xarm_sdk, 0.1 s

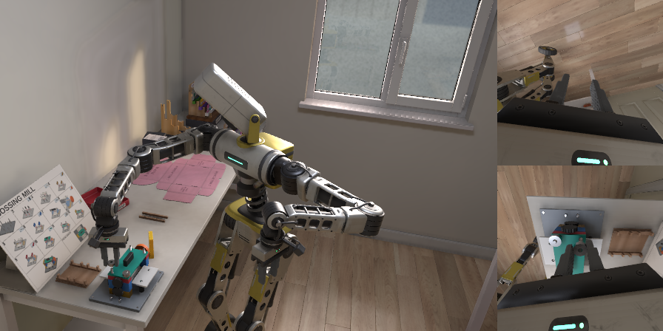R 579 -80 140, 0 1 -100, 71 -70 -1, 24. L 330 370 229, 0 -2 -100, 100 0 0, 40. Base. Camera 1121 989 1072, -66 -61 -44, -70 72 6
right.set_servo_cartesian([579.5, -79.9, 140.2, -179.5, -0.2, 45.4])
right.set_gripper_position(187)
left.set_servo_cartesian([330.5, 369.9, 228.9, -179.9, 0.9, 90.1])
left.set_gripper_position(312)
base.move(0.0, 0.0, 0.0)

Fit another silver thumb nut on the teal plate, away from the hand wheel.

right.set_servo_cartesian([579.5, -79.7, 139.2, -180.0, 0.3, 45.9])
right.set_gripper_position(105)
left.set_servo_cartesian([330.6, 369.7, 229.0, -179.9, 0.9, 90.1])
